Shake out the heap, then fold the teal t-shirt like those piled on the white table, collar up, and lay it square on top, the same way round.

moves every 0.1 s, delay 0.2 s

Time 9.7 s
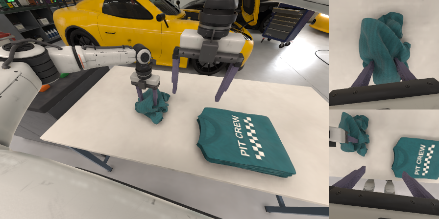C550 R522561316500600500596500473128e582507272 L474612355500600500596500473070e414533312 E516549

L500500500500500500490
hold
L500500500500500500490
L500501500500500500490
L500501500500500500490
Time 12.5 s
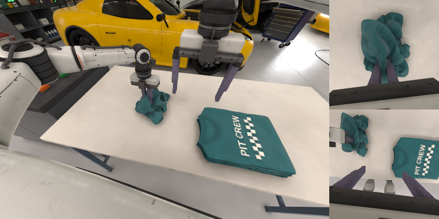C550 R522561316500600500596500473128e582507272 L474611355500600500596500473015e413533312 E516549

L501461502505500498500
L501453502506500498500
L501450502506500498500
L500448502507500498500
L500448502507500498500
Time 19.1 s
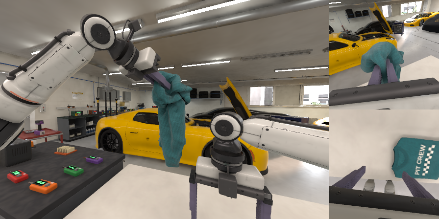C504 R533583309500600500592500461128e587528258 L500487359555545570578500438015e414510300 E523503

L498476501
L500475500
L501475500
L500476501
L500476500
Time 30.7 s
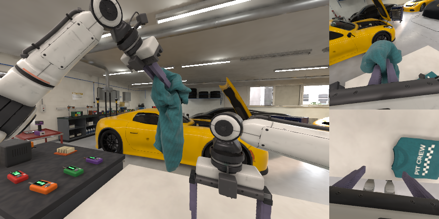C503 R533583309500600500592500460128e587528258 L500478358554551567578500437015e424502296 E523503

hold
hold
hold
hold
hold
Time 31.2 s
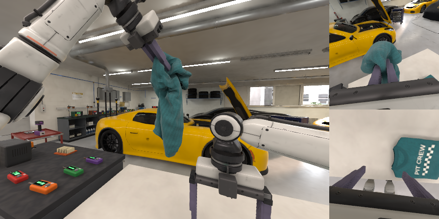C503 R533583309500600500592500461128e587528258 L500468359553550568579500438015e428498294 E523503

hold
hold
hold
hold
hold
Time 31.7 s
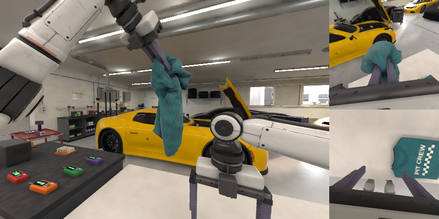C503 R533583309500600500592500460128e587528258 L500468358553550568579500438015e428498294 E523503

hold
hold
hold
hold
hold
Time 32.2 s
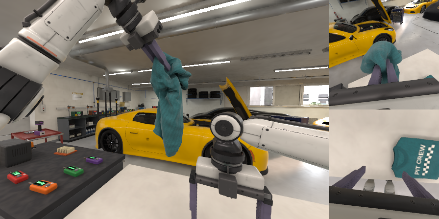C503 R533583309500600500592500460128e587528258 L500469359553550568579500438015e428498294 E523503

hold
hold
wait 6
R500499501502499500500
R499497503505498501500
R498495506508496501500 L500499499
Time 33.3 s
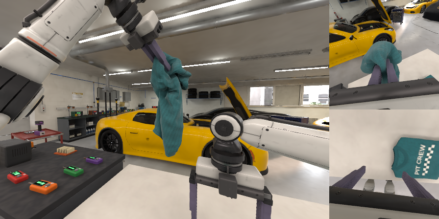C503 R533583309500600500592500461128e587528258 L500469359553550568579500438015e428498294 E523503

R497493507511494501500
R497492509513493502500
R497491510514493502500
R497491510515493502500
R496491510515492502500
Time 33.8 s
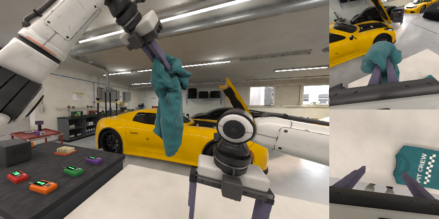C503 R532579313497598519595509471128e593527254 L500468358553550568579500438015e428498294 E523503

R496491510515492502500
R496490510515493502500
R496490509515493502500
R496490509515493502500e514503488
R496490509515492502500e513503488
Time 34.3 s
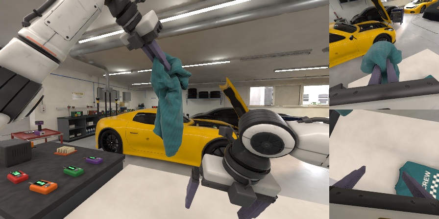C503 R530574319489589545598518488128e600528248 L500468358553550568579500438015e428498294 E523503

R496489509514492502500
R495489509514493502500
R495489508515493502500
R496489508515492502500
R496489508515492502500
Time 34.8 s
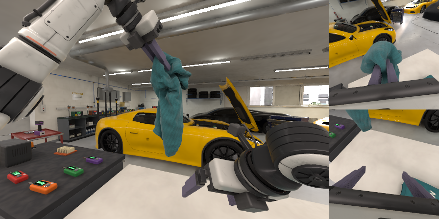C503 R527568324479573565597522508128e607532242 L500468358553550568579500438015e428498294 E523503

R495488508515493502500
R495488507515493502500
R495488507515492502500
R496489507515492502500
R496488507515493502500
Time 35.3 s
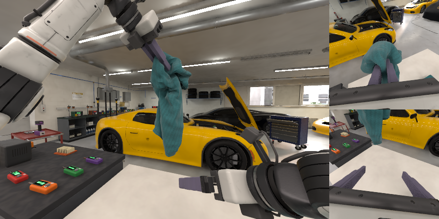C503 R525562328466551579594520528128e614540238 L500468358553550568579500438015e428498294 E523503

R495488507515493502500
R495488506515492502500
R496488506515492502500
R496488506515493502500e504519496
R496488505515493503500e503521497
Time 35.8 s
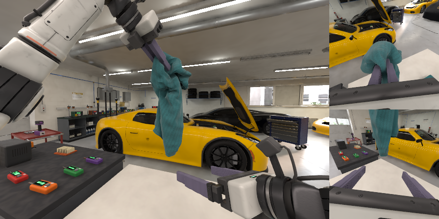C503 R523555331452526584588512546128e617550234 L500468358553550568579500438015e428498294 E523503

R496489504514493502500
R497490504512494502500
R497493503509496502500
R498496502506497501500
R499497501
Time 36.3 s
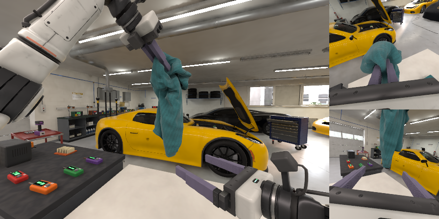C503 R521550334442504581581502558128e618560233 L500469358553550568579500438015e428498294 E523503

R500499500501500500500
hold
hold
hold
hold
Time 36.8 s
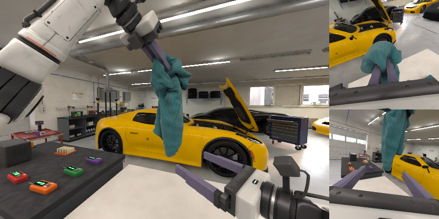C503 R520549334440500580580500560128e618562233 L500469358553550568579500438015e428498294 E523503

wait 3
R499500505
R497501511
R494503518
R492503523
R490504527
R488504529500500500496
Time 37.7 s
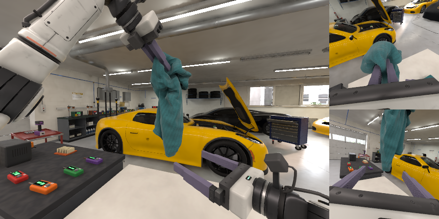C503 R518550340440500580580500560128e614562239 L500469358553550568579500438015e428498294 E523503

R486503530
R485502529500501500480
R483503528
R483503527500502500467
R483502524500502500500
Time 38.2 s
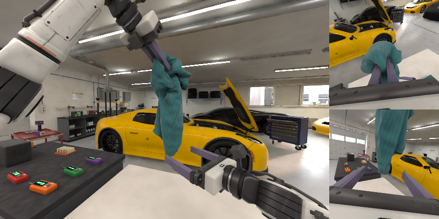C503 R511551356440500580580500560121e604562252 L500469358553550568579500438015e428498294 E523503

R484501521500502500495
R487501516500502500500
R491501510
R496500505
hold
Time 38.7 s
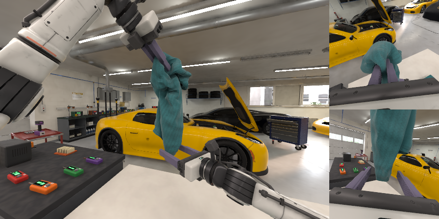C503 R502553367443500582582500557090e593563260 L500469358553550568579500438015e428498294 E523503

hold
hold
R500500499500500500474
hold
hold
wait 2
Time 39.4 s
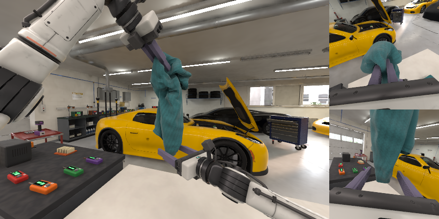C503 R502553368443500582582500557090e593563260 L500469358553550568579500438015e428498294 E523503

hold
R500500500500500500475
hold
hold
hold
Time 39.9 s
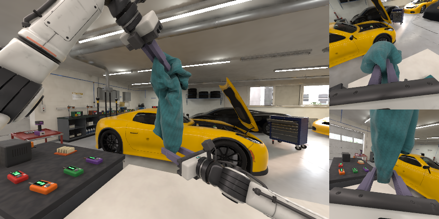C503 R502553368443500582582500557039e593563260 L500469358553550568579500438015e428498294 E523503

hold
hold
hold
hold
hold
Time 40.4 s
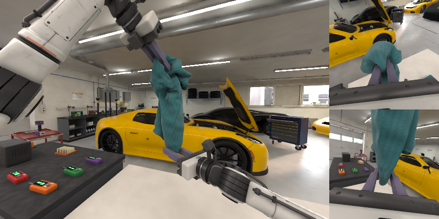C503 R502553368443500582582500557039e593563260 L500469358553550568579500438015e428498294 E523503

hold
hold
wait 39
R500499500500500500490
R500499500500500500490
R500500500500500500490
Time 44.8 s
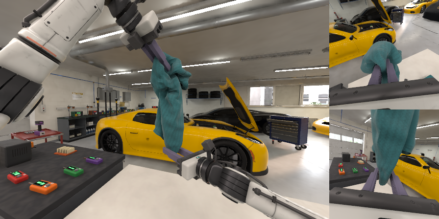C503 R502552368443500582582500557039e593563260 L500469358553550568579500438015e428498294 E523503

R500500500500500500490
R500500500500500500490
R500500500500500500490
R500500500500500500490
R500500500500500500497
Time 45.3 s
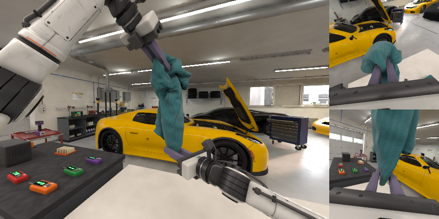C503 R502552368443500582582500557019e593563260 L500469358553550568579500438015e428498294 E523503

hold
hold
hold
R500500500500500500497
R500500500500500500492
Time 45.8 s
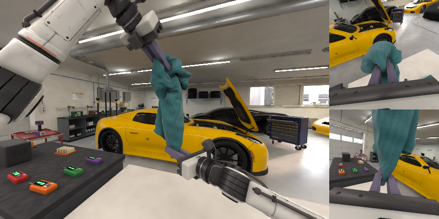C503 R502552368443500582582500557016e593563260 L500469358553550568579500438015e428498294 E523503

hold
R500500500500500500495
hold
hold
hold
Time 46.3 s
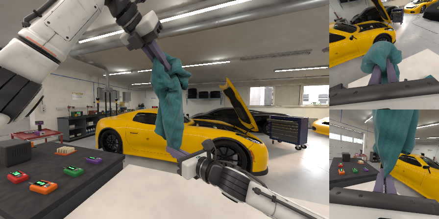C503 R502552368443500582582500557004e593563260 L500469358553550568579500438015e428498294 E523503

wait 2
R503497498502500498500 L499500501
R505494497503501495500 L497501502
R509490496505501492500 L494502503500501500500
R511486495507501489500 L492503504
R514483493508501487500e513470491 L491504505499501500500
R514482492508501485500 L491505505499501501500e496503502
R515481492509501484500 L491505504499502501500
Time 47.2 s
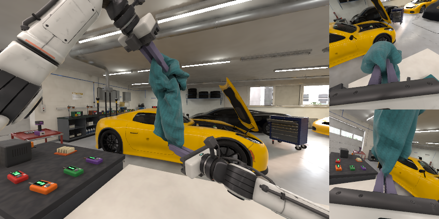C503 R506548366444501583582484555004e598555257 L497470360554551567578500438015e425499295 E523503

R515481493509501485500 L491505505
R514479493509501485500 L491504505499501501500
R513480493509502485500 L491505505499501501500
R513480492509502485500 L491505504
R513480493509501485500 L491505504500502500500
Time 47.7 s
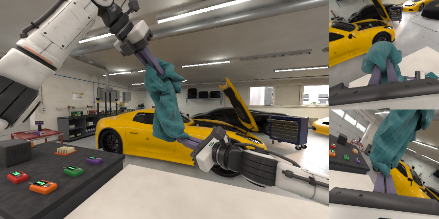C503 R514537362446502584574452548004e603538250 L492472363554553565577500436015e424501296 E523503

R513479493509501485500 L492505504499502501500
R511480493509501484500 L492506505
R510480494509502484500 L493506504500501501500
R510479494509502485500 L492505504500502500500
R508478494509501485500 L492505504499502500500
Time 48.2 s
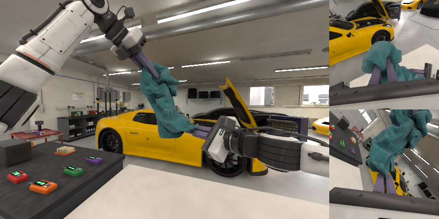C503 R521526358449503586557426536004e603523242 L487476366555554563576500435015e421504297 E523503

R508478494509501485500 L492506504
R507478495509502485500 L493506503499501501500
R506478495509502485500 L493506503
R504478496509501485500 L493506503499501501500
R503478496509501485500 L494507502
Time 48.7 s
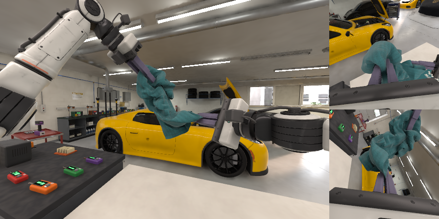C503 R525514355453502588534408520004e600511234 L483479368556556561574500433014e418506299 E523503

R502478497509501485500 L494507502500502501500
R501478497509502485500 L494506502
R500477497509502485500 L494506502499502500500
R499477497509503485500 L495506501499502501500
R500477498509503485500 L495507501499503501500
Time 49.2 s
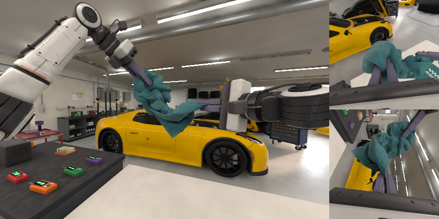C503 R526502353455500589506400503004e594501228 L480483369556557560573500431014e416508300 E523503

R500477498509503484500 L495507502
R499476497508503484500 L495507502500502500500
R499476496508503485500 L495507501500503501500
R499476496508503485500 L495507501499503501500
R500476497509503485500 L495508502499502501500
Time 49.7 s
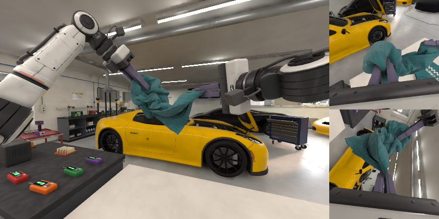C503 R526489352460498591477404488004e585491221 L477486370558559557570500429014e413511301 E523503

R499476497509503485500 L495508502499502501500
R499475497508503485500 L495508501500502501500
R499475496508503485500 L496508501500502501500
R499474496509503485500 L496508501499503501500e494504498
R499475497509503485500 L496508501
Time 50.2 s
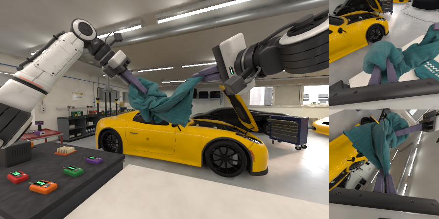C503 R525476350464495593449417476004e576486217 L475491371559560554567500426014e411514302 E523503

R499475496508503484500 L496508501500502501500
R499474495508503484500 L496509501500503501500
R499473495509503485500 L496509501499503501500
R499474496509503485500 L497509501
R499474496508503485500 L497509501499502501500
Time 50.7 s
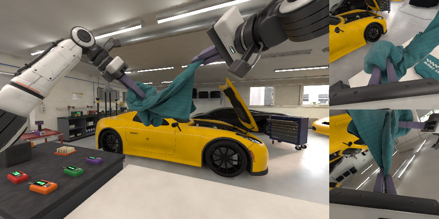C503 R525462348467491594426440468004e568483214 L472496372560562550564500423015e408516302 E523503

R498473495508503485500 L496509501500503501500
R498473495509503485500 L496509501500503501500
R499475496508502486500 L497509500
R500477496507502488500 L498508501499501501500
R501482496506502491500 L498507501499501501500
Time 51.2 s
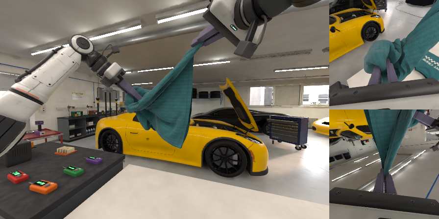C503 R524448346468486594411469465004e564482214 L471500372562563547561500421015e406519303 E523503

R501486496504501494500 L498506501500501502500
R501491497502500497500
hold
hold
hold
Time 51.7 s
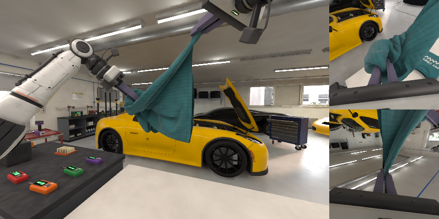C503 R523442345468484593408483465004e563482215 L471502372563563545559499419015e406520303 E523503

hold
hold
hold
hold
hold
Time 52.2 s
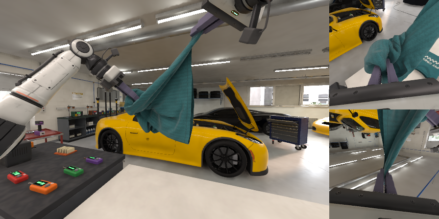C503 R523442345468484593408483465004e563482215 L471502372563564545559499419015e406520303 E523503

L500499500500500500500
hold
hold
hold
R503497499 L498503501500500501540
L498503501500500501540
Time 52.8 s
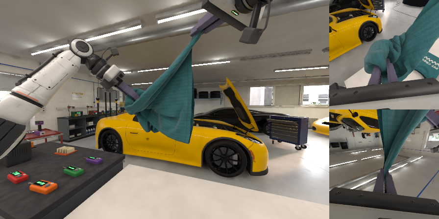C503 R523442345468484593408483465004e563482215 L471501372563563545559498419015e406520303 E523503

L499502501501499502540
L499501501501499502540
L500500500500500501540
L500499499500500500529
hold
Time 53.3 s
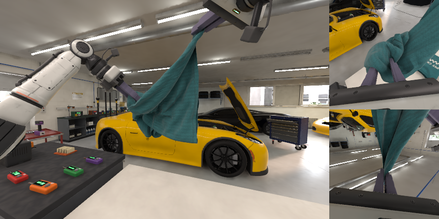C503 R524441344468483593408483465004e563482215 L471502372563563545560499420059e406520303 E523503

hold
L500500500500500500540
L500500500500500500540
L500500500500500500531
hold
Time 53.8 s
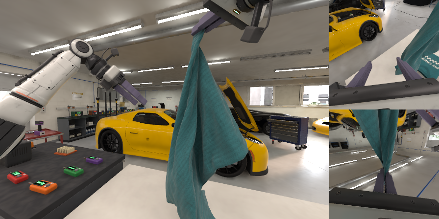C503 R524441345468483593408483465004e563482215 L471502372563563545560499420108e406520303 E523503

L500500500500500500460
R498495499502500500500 L496501499501501500460
R496489499504501499500 L490502499501502500464
R492481499507501498500 L483502497502503498500
R490473498509501498500 L478500494503504496510
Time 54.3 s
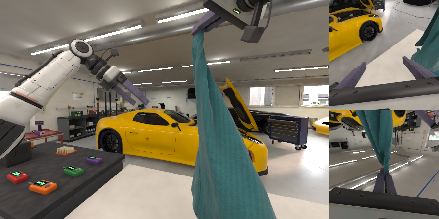C503 R523440344468482593408483465004e562482215 L469502372563563545559500419128e404521303 E523503

R490473497509501498500 L476499491504506494500
R490477497509501498500 L477499489504506493500
R491482498507501499500 L480501488504506491500
R492486498505501499500 L482504488504507490500
R492488498504501499500 L482507488505507489500
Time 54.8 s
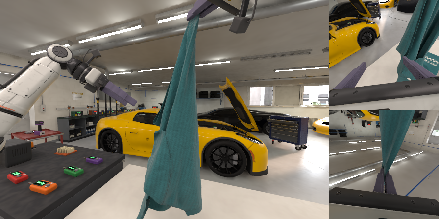C503 R518427343469469590407492465004e558482219 L458502367573553543551499414128e392531299 E523503

R492489498504501499500 L483510488505506489500
R493491498504501499500 L484514488505506489500
R494492499504501499500 L485517488505506489500
R495492499504501499500 L486520488505506489500
R495494499503501499500 L488523488505506489500
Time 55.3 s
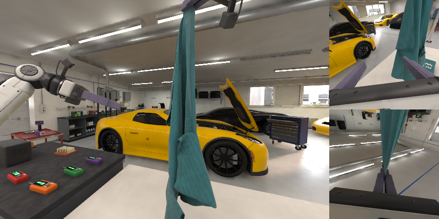C503 R514422342470463588406496467004e554482220 L449508361587533538541498409128e377546289 E523503

R497495499503500499500 L490524489504506490500
R498496499503500500500 L493523490504506491500
R500498500503501500500 L496519491503504493500
L497515493502503495500
L498508496501502497500
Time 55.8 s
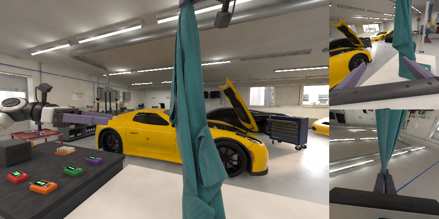C503 R512419342471459586405499467004e552483221 L443520355594513530531499405128e367554272 E523503

L500503499
hold
hold
hold
hold
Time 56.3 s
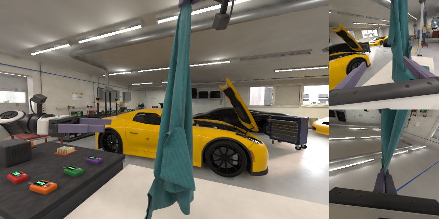C503 R512419342471458586405500468004e552483221 L443523354595509529529500404128e367554270 E523503

hold
hold
hold
hold
hold
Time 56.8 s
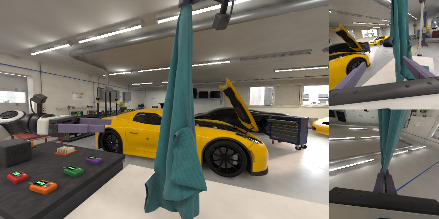C503 R512419342471458586405500468004e552483221 L443523354595509529529500404128e367554270 E523503

hold
hold
hold
hold
hold
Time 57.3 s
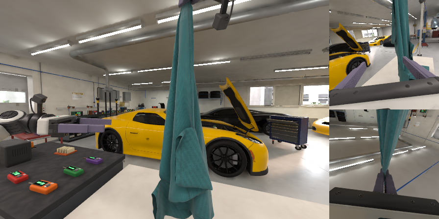C503 R512419342471458586405500468004e552483221 L443523354595509529529500404128e367554270 E523503

hold
hold
hold
hold
hold
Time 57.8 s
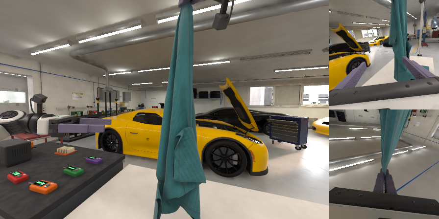C503 R512419342471458586405500468004e552483221 L443523354595509529529500404128e367554270 E523503

hold
hold
hold
hold
hold
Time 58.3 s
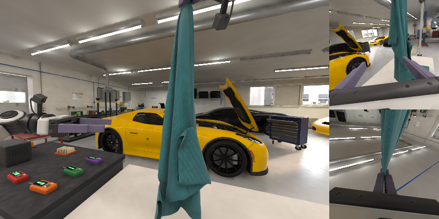C503 R512419342471458586405500468004e552483221 L443523354595509529529500404128e367554270 E523503

hold
hold
hold
hold
hold
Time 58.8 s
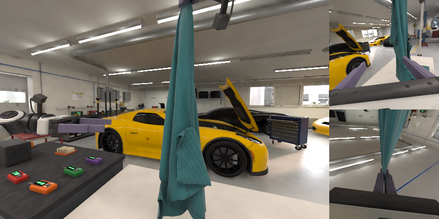C503 R512419342471458586405500468004e552483221 L443523354595509529529500404128e367554270 E523503

hold
hold
hold
hold
hold
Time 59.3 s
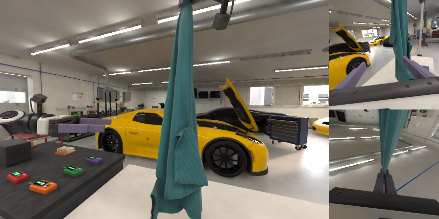C503 R512419342471458586405500468004e552483221 L443523354595509529529500404128e367554270 E523503

hold
hold
hold
hold
hold
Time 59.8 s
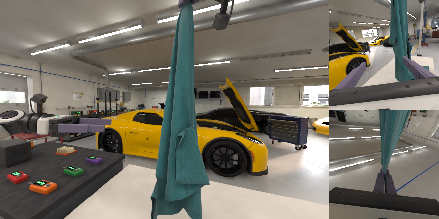C503 R512419342471458586405500468004e552483221 L443523354595509529529500404128e367554270 E523503

hold
hold
hold
hold
hold
